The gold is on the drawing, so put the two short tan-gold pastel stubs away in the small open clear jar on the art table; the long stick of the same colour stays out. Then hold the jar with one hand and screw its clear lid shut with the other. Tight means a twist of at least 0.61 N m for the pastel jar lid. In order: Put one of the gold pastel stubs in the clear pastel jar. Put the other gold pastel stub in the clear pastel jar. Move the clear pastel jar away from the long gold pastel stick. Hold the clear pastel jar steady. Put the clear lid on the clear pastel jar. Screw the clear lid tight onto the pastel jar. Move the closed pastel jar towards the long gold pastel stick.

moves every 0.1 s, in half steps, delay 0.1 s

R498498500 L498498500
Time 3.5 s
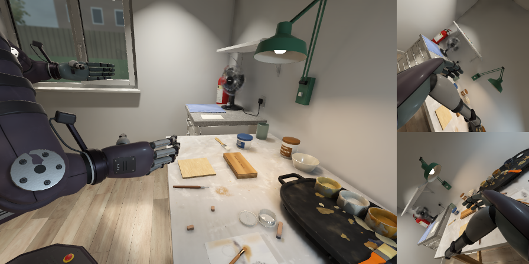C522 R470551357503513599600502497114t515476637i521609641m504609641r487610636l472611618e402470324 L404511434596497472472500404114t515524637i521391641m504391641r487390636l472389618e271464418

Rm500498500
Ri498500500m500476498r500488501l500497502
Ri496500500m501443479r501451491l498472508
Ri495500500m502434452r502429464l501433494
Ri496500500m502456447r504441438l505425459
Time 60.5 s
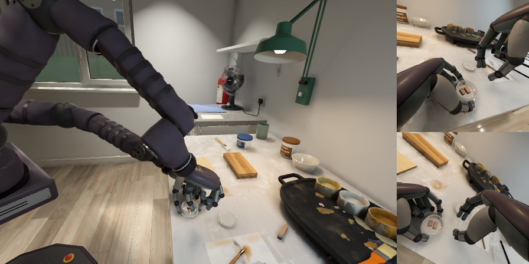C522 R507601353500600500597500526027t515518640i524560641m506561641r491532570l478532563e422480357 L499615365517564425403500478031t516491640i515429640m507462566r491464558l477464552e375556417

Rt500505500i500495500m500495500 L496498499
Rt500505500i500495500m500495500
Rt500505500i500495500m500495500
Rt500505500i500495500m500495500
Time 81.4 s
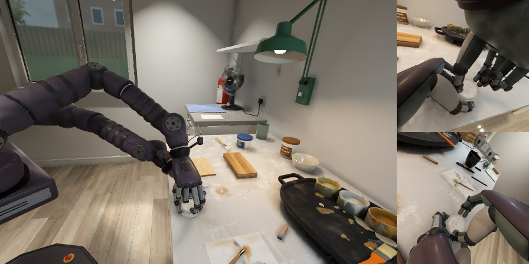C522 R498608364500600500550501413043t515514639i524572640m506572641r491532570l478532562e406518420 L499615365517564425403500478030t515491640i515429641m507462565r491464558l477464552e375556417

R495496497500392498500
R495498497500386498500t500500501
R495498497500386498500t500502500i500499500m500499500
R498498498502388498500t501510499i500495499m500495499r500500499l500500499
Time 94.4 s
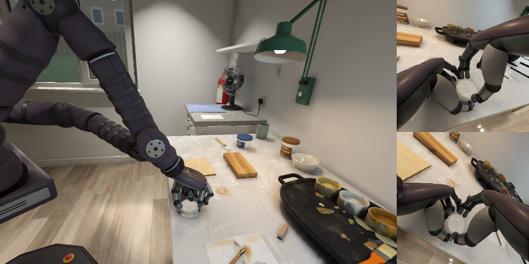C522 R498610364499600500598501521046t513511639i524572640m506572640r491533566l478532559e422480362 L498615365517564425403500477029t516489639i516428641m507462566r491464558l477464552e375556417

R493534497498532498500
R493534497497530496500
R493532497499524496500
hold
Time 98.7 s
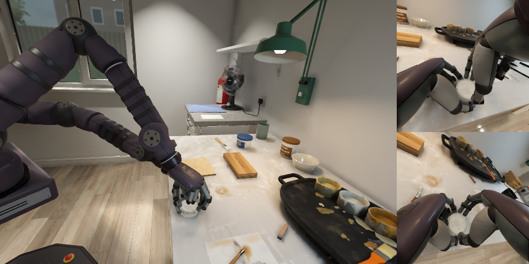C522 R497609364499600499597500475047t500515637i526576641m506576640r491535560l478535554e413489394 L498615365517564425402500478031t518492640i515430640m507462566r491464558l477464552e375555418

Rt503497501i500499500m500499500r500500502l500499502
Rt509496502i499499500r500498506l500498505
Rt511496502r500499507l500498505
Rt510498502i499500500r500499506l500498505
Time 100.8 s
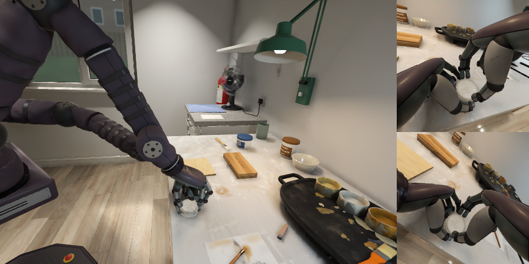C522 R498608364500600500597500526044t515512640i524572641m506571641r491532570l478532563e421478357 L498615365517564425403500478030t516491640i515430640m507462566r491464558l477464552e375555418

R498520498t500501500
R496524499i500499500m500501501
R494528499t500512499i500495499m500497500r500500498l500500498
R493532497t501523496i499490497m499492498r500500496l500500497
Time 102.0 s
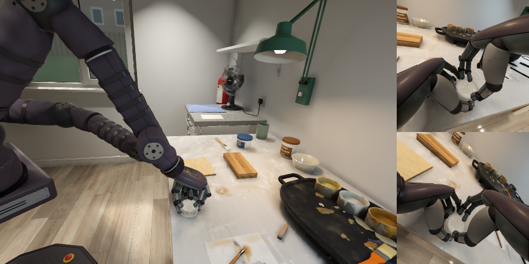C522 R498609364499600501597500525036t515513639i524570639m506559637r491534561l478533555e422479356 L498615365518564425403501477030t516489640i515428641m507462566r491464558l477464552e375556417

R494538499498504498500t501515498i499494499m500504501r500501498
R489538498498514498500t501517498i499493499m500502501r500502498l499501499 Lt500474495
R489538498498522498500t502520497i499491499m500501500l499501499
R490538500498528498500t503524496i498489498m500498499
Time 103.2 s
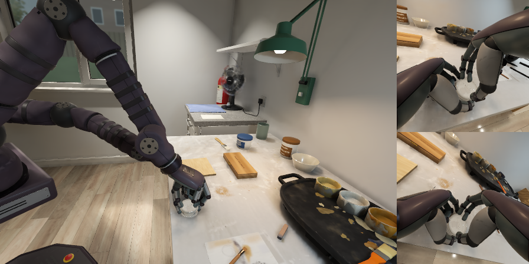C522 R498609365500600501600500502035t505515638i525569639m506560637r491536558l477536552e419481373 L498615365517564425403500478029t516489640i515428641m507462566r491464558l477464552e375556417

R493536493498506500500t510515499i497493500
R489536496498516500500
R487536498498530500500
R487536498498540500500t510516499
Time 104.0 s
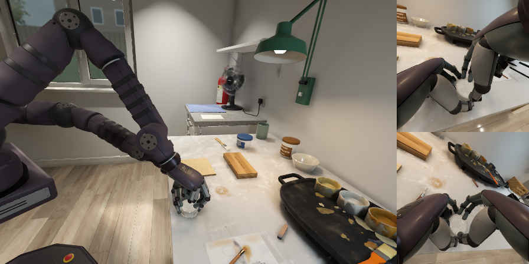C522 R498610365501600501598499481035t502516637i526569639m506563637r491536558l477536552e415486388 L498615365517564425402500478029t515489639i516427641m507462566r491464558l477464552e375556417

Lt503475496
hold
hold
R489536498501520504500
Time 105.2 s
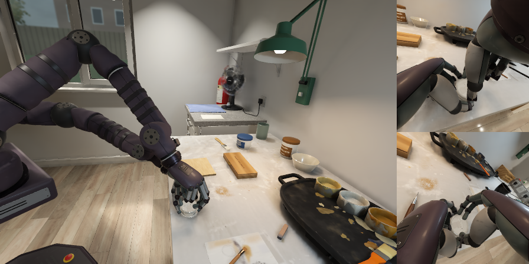C522 R498610366502600500592498462034t498517636i526568639m506563637r491536558l477536552e411496403 L497615365516564425402500479029t515488639i516427641m507462566r491464558l477464552e375556418

Rt518512501
R489530496501498504500 Lt504478496i501528490
R489524494501486504500 Lt504479497i501526491
R490518492501474504500t517511501m500501502r500500501l500499501 Lt504481497
R492510491501464504500t515506502i498497501m500504503r500498505l500498504 Li501524492
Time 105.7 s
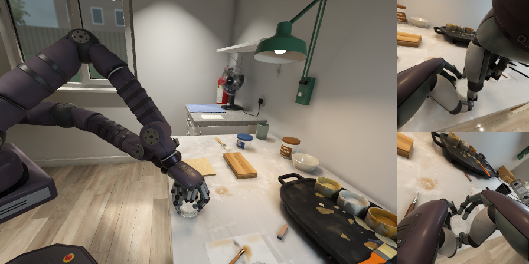C522 R498610365501600499593498464034t499517637i526569639m506563637r491536558l477536552e411494401 L497615365516564425402500479029t515489639i516427641m507462566r491464558l477464552e375556418

R494502491500462502500t514497502i498502501m500509503r500496508l500499506 Lt504482498
R495494493502464502500t510495502i499503502m500510503r500498507l501497508
R495490495502466500500t511495501i498503501m500510502r500499507l501498507 Li501523493
R495490497502464500500t509495501i498504501m501508502r500499505
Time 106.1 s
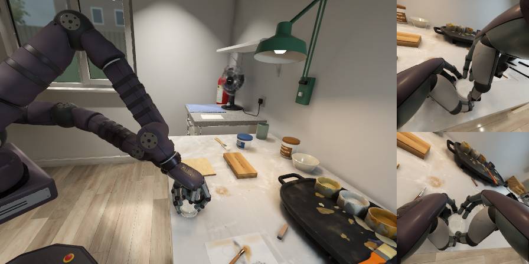C522 R498609364500600499598500481038t507515639i525570640m506566639r491533564l477534557e415485386 L498615365516564425402500479030t515490639i515428641m507462566r491464558l477464552e375556418

R495492497500454500500t507498500i499501500m501505502 Li501521494
R496494499500440500500i500499500m500499500 Lt501479497i502520494
R496494499500434500500m500497500
R498492500502438500500t499498501
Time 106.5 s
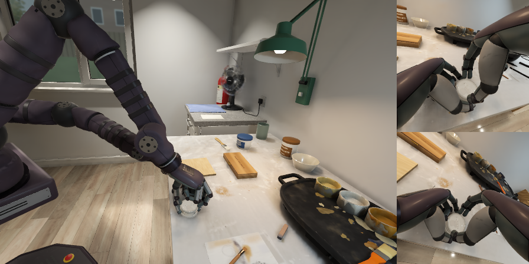C522 R497609364499600500600501507046t519513639i523573641m507575641r491532570l478532563e418479369 L498615365517564425402500478031t518491640i515429640m507462566r491464558l477464552e375555418

R498492500502452498500t498498501i500499500m500497500
R498492500t497499500i500498500m500496499 Lt499479497
Rt497501500i500499500
Rm500499500
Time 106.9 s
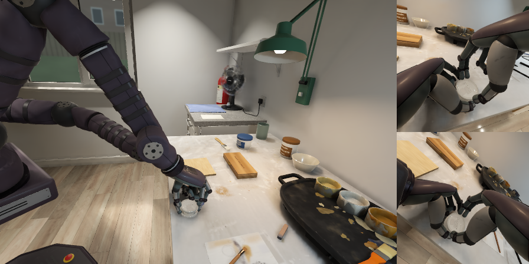C522 R497608364500600500593500536046t518511640i524572641m506572641r491532570l478532563e421478350 L498615365517564425403500478031t518491640i515430640m507462566r491464558l477464552e375555418

Rt498501500m500501500
Rm500501500
hold
hold
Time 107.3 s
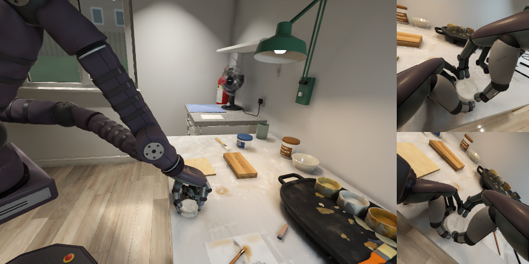C522 R497608364500600500593500537044t515512640i524571641m506572640r491532570l478532563e421477348 L498615365517564425403500478031t517491640i515430640m507462566r491464558l477464552e375555418

hold
R496500501
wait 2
R500502502
R500506502
R500512502
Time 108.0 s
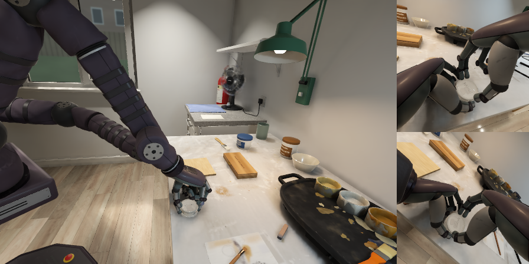C522 R497608364500600500593500537044t515512640i524571641m506572640r491532570l478532563e421478349 L498615365517564425403500478031t517491640i515429640m507462566r491464558l477464552e375555418

R498516500t500501500i500499500
R496520499t500505499i500498499m500497499r500500499l500500499
R493526497t501513498i500495499m500495498r500501497l500500497
R491530498t502524496i499490498m500490497r500500496e519516515
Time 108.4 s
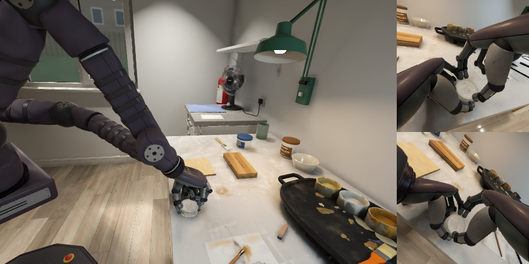C522 R498609364501600501593499537043t515511640i523569639m506570640r491532569l478532562e422478349 L498615365517564425403500478030t516491640i515429640m507462566r491464558l477464552e375555418

R489534498t503535492i498485497m499486496r500500496l500500497e519518517
R489536496t503534492r500501496l500500497e521518516
R491538498t502529494i499491498m500496499r500501496e522520520
R498536500500514500500t502519497i500500501m500502501r500501497l500501497e518520543 Lt500483498
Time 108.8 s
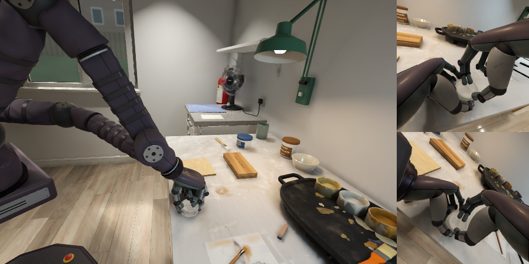C522 R497610364499600500593500537019t515522637i522556636m506556635r491533564l478532558e423479349 L498615365518564425403501477029t516488639i515426641m507462566r491464558l477464552e375556417

R498536502500530498500t501509500i501506503m500507503r500501497l500501497e514520575
R499534504500542498500t500503501i501509504m500509503r500501497l500501497 L497500496t501486498
R499534504498546498500t501499502i501511504m500510503r500501497l500501497
R499534504498534498500t503496503i501512505m501510504r500501498l499501498
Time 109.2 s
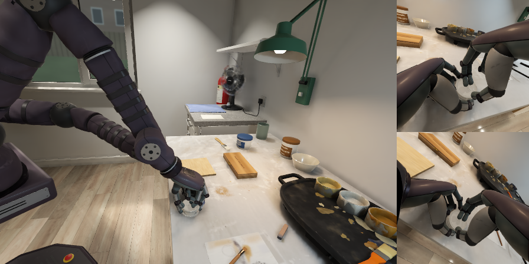C522 R496610364499600501597501523018t512524636i522555635m506559636r491534560l478533554e422479356 L498615365518564425403501477029t516487639i515425641m507462566r491464558l477464552e375556417

Rt504495503i501513505r500501499l499501499
R496534503500508498500t505494503i502513505m500509504r500500501l499501501
R494534503500504498500t505494503i502514505m500509504r500499503l500500502
Rt505493503r500499504l500499503
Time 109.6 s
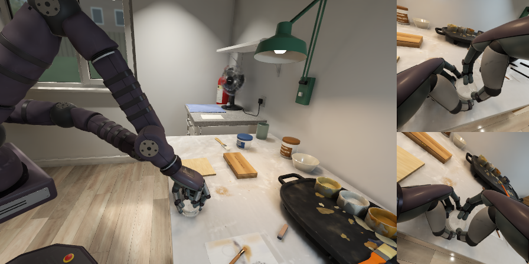C522 R497610364499600500599501511022t510522637i522556636m506562636r491535559l477535554e421480366 L498615365518564425403501477029t516487639i515425641m507462566r491464558l477464552e375556417

Rr500499504l501498504
Rr500499504
R492534501500508500500t505495502
R488536502500520500500t506497502i501510504m500505503r500500501
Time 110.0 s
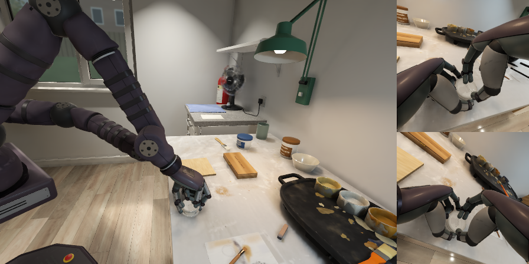C522 R497610364500600500599500511025t510521637i522558636m506563637r491533564l478533558e420480367 L498615365518564425403501477029t516487639i515425641m507462566r491464558l477464552e375556417

R488536502500534500500t506499502r500501497l500501498
R488536502500542500500t506500502i501509504m500504503l500501497
R488534502500538500500r500501497 L498500498
Rr500501497l499501497
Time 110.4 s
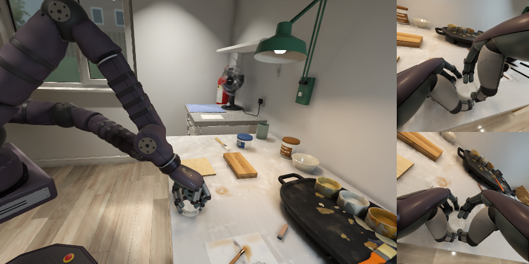C522 R497610364501600500600499495025t506522637i522558636m506565637r491534562l478534556e418482376 L498615365518564425403501477029t516487639i515425641m507462566r491464558l477464552e375556417

R490534500500514502500r500501497
R490534500
Rt511496502i501510504m500503503
Rr500500501l500500501
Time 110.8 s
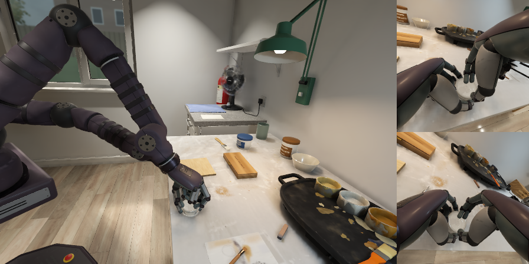C522 R497610364501600500599499487025t504522637i523558636m506565637r491535559l477534553e417484383 L498615365517564425403500478029t516487639i515425641m507462566r491464558l477464552e375556417

R490534500500506502500t511495502
R488536500500518502500i501511504r500499502l500499502
R488534502501530504500
R488534502501530504500t511497503i501510504
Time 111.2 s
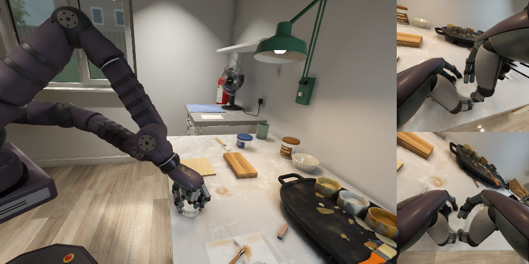C522 R497610364502600500599498484025t504522636i523558636m507565636r491535561l477534555e416485385 L498615365517564425403500478029t516487639i515425641m507462566r491464558l477464552e375556417

Rt511498503m500503503r500500499l500501499
Rt511499503i500508504m500502503r500501498l500501498
Rt512498503i500509504l500501498
Rt511497502m499502503
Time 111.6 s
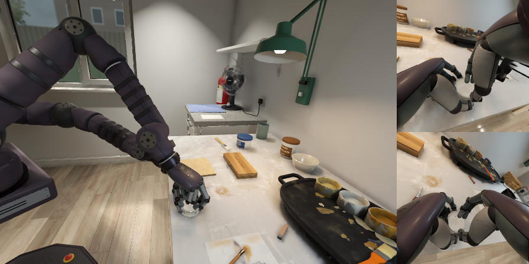C522 R497610364501600499597499474025t504523637i523559636m507566637r491535560l477534554e414489394 L498615365517564425402500478029t515487639i515425641m507462566r491464558l477464552e375556417

Rt511496502m499503503
R488536502502510502500t511495502i501509504r500500501l500500501
R488536502502524502500r500499502l500499502
R488534502502528502500
R488534502501524504500t512494503r500499502
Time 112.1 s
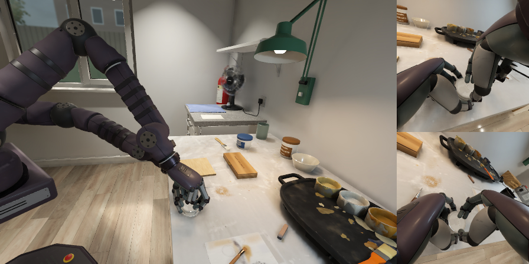C522 R497610364501600500596499471025t503522636i523559636m506566637r491535560l477534554e413490396 L498615365517564425403500478029t515487639i515425641m507462566r491464558l477464552e375556417

Rl501500501
hold
Ri501510504m500504503r500500501l500500501
hold
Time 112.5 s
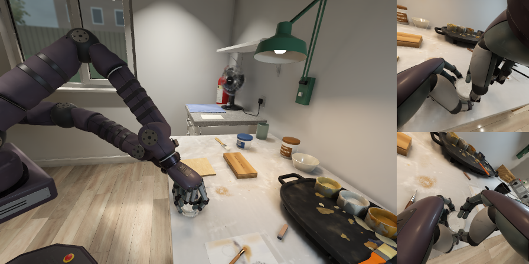C522 R497610364501600499593499462025t503523636i523559636m506566637r491534562l478534556e411495402 L498615365517564425402500478029t515487639i516425641m507462566r491464558l477464552e375556417

Rl500499501
R491528504502500502500
R494520503502496502500t509494503r500500501
R496514503502494502500r500499502l500500502
R498506502502494502500t509491503i501511505m500505504r500498505l500499504
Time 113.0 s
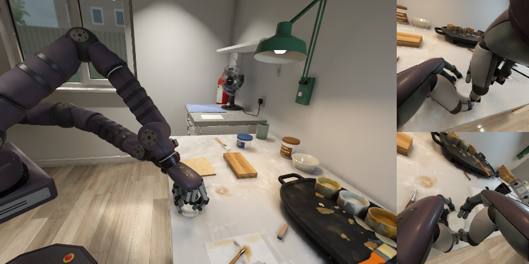C522 R497610364501600499593499464025t503523637i523559636m506566637r491534563l478533557e411494401 L498615365517564425402500478029t515487639i516425641m507462566r491464558l477464552e375556417

R500496502t508490502i501512504r500498506l500499505
R501488504t509490502i501512504m500506503r500499505l500499504 L497500496
R501484504t509492501i501513503m500507502
R500480502t508494501i501510502m500506502
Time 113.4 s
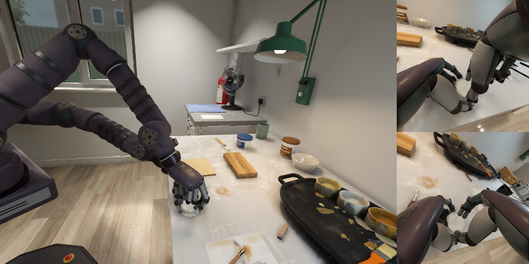C522 R497609365500600500594500466040t512515639i523569640m506570640r491532570l478532562e411492399 L498615365517564425403500478029t516489639i516427641m507462566r491464558l477464552e375556418

Rt506495501i500504501m500501501 Lt501482498
Rt501499501i500498500m500499500
Rt497502500i500496499
hold
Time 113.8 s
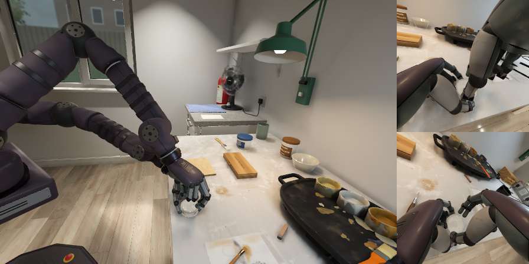C522 R498607365500600500594500466048t518510640i524574641m506572641r491532570l478532563e410491399 L498615365517564425403500478030t516490640i515428640m507462566r491464558l477464552e375555418

hold
R497502496500488500500
R499506496500476502500
R499506494500460502500
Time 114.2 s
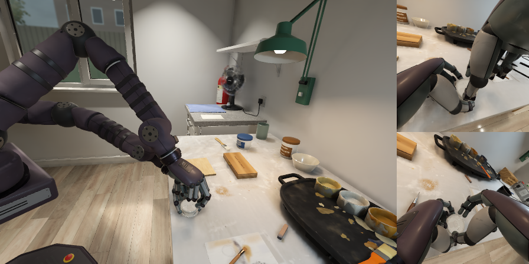C522 R498607365500600500595500468045t515512640i524572640m506572641r491532570l478532563e410490398 L498615365517564425403500478030t516490640i515429640m507462566r491464558l477464552e375555418

R499504496500448500500
R498500498500434500500
R498498500500424498500
R498494500502422498500
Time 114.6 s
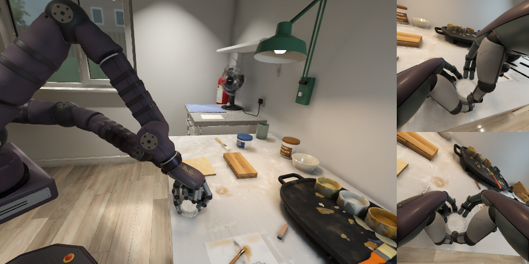C522 R497608364498600499600502497045t515512640i524572640m506572641r491532570l478532563e416482380 L498615365517564425403500478030t516490640i515429640m507462566r491464558l477464552e375555418

R500492500502428498500
R500492502502448498500
R500496502502470498500
hold
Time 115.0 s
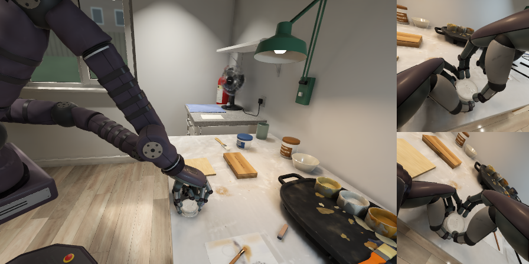C522 R498608364500600499595501533045t515512640i524571640m506572641r491532570l478532563e421478353 L498615365517564425403500478030t516490640i515429640m507462566r491464558l477464552e375555418

hold
hold
hold
R496504499
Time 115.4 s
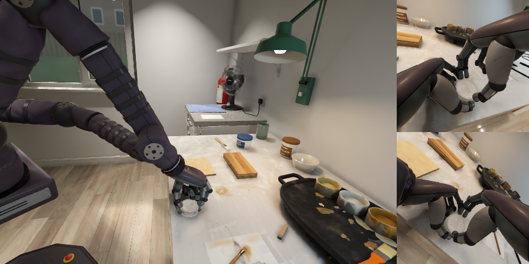C522 R498608364500600500593500536045t515512640i524571640m506572641r491532570l478532563e421478349 L498615365517564425403500478030t516490640i515429640m507462566r491464558l477464552e375555418

R496510499
R496516499
R496518499e514512512
R494518499t500502500i499499501m500499500r500500499
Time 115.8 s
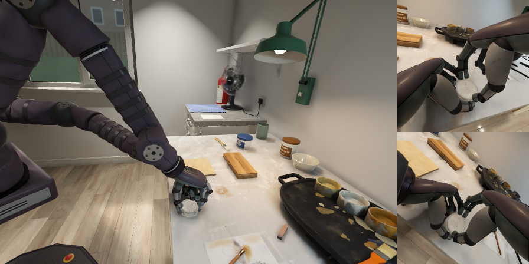C522 R498609364501600500593499536044t515512640i524570640m506571640r491532570l478532563e422478349 L498615365517564425403500478030t516490640i515428640m507462566r491464558l477464552e375555418

R493518497t500509499i499497500m500496499r500501497l500501497
Rt501515498i499494500m500494499r500500496
Rr500500496l500500497
Rt501510499i500495500r500501496l500501497
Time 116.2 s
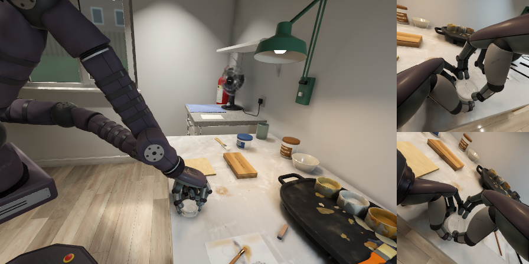C522 R498609364501600501593499536039t515513639i524569639m506566639r491532567l478533560e422479350 L498615365517564425403500478030t516490640i515428640m507462566r491464558l477464552e375555418

Rt500507500i500496501m500501501r500501496
R493520497t500506500i500497501r500500498
R491526498t500504500i500499501m500503501r500499503l500499502
R489532498t500503500i500501501m500501501r500499507l500498505
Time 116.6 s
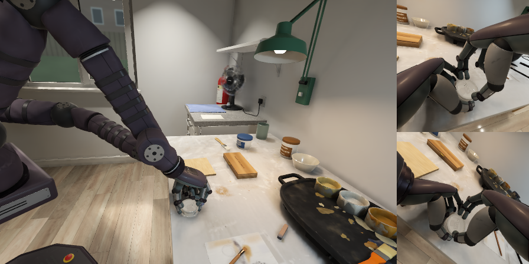C522 R498609364501600501593499536039t515513639i524568640m506565640r491533563l478533557e422479350 L498615365517564425403500478030t516490640i515428640m507462566r491464558l477464552e375556417

R487538496t500508499i500499500m500498500r500500505l500499503
R487542496499508504500t501510500r500501499l500501498
R485542497499524504500t501511500i500498501m500497500l500501497
R486542499497538505500t501513499r500500496l500501497
